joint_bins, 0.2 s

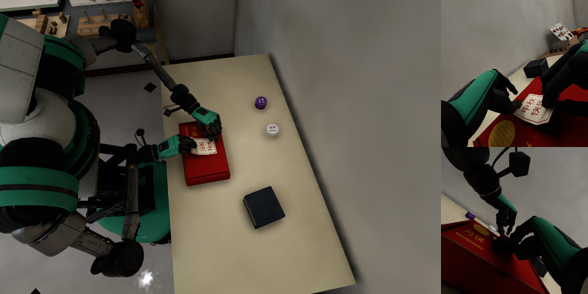R joints 34 33 -82 126 -56 -82 82, 422 -2 106, 77 3 -64, 63 6 77, 0, tips 15 40 123, 23 52 125, 6 51 125, -10 43 55, -22 42 51. L joints 71 54 -90 111 17 -10 70, 509 12 102, 21 -54 -81, -69 51 -52, 5, tips 15 -32 125, 15 -61 125, 6 -43 74, -10 -40 66, -21 -39 59. Torso joints 238. Base. Camera 455 -387 854, 9 43 -90, 98 -19 1

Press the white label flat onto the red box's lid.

127 127 130 129 135 128 125 0 128 128 128 128 128 128 128 128 128 128 128 128 128 128 128 115 122 136 123 119 127 128 14 128 128 128 128 128 128 128 128 128 128 128 128 128 128 128 128 128 128 128
